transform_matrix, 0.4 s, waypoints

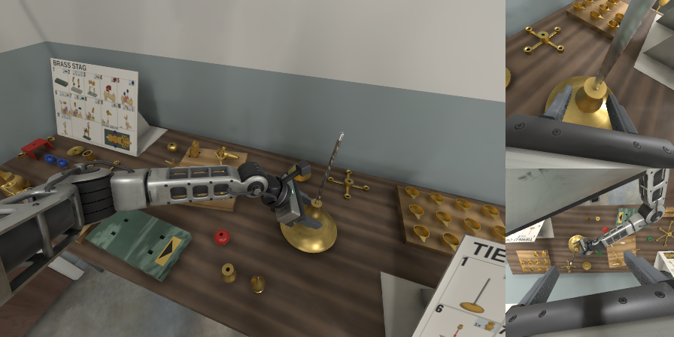R 313 23 594, 0 0 -100, 0 100 0, 110. L 436 -101 72, 14 -74 -66, -98 -18 0, 58. Base. Head 8 45. Camera 120 11 533, 70 10 -71, 14 -99 0
right matrix: -1.000 0.000 0.002 0.313 0.000 1.000 0.001 0.023 -0.002 0.001 -1.000 0.594; gripper: 0.110
left matrix: 0.117 -0.983 0.138 0.436 -0.646 -0.181 -0.741 -0.101 0.754 -0.002 -0.657 0.072; gripper: 0.058
base: 0.000 0.000 0.000
head: 0.139 0.787

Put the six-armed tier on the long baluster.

left matrix: 0.253 -0.932 0.259 0.426 -0.650 -0.362 -0.668 0.010 0.716 0.000 -0.698 0.184
